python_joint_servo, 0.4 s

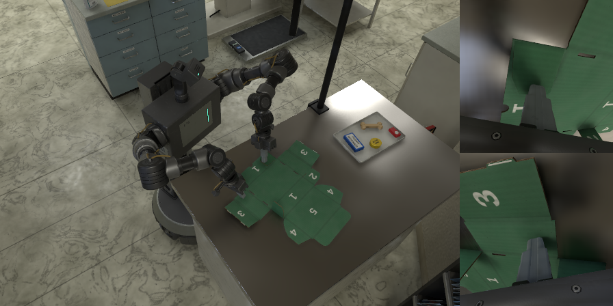R joints 129 29 -110 111 -61 15 83, 546 -143 25, 31 22 -93, -95 -2 -32, 0. L joints 130 20 -106 117 -60 13 100, 500 70 27, 31 -23 -92, 95 2 31, 0. Torso joints 615. Base. Camera 1058 -793 1423, -40 45 -80, 75 66 -1
right.servo_j([2.248, 0.499, -1.922, 1.935, -1.072, 0.257, 1.451])
right.gripper.move(0.000)
left.servo_j([2.272, 0.357, -1.853, 2.037, -1.044, 0.223, 1.741])
left.gripper.move(0.000)
torso.move(0.615)
base.move(0.000, 0.000, 0.000)

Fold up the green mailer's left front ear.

right.servo_j([2.176, 0.355, -2.030, 1.453, -1.013, 0.358, 1.140])
left.servo_j([2.411, 0.408, -1.860, 1.947, -1.136, 0.412, 1.612])
